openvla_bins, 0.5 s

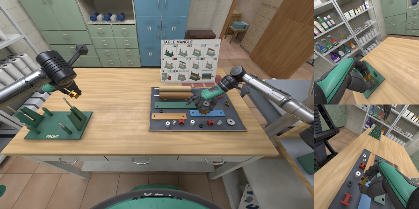R 251 29 614, -2 80 60, -100 -3 2, 23, tips 21 30 125, 23 68 126, 3 67 124, -15 134 108, -39 124 85. L -345 -50 481, -3 44 90, 94 32 -12, 22, tips 21 -29 125, 22 -68 125, 4 -66 124, -16 -134 108, -39 -123 85. Base. Head 0 46. Camera 580, 0 -66 -75

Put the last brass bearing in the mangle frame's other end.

128 128 128 128 128 128 21 128 128 128 128 128 128 128 128 128 128 128 128 128 128 128 86 125 127 128 91 85 21 128 128 128 128 128 128 128 128 128 128 128 128 128 128 128 128 128 128 128 128
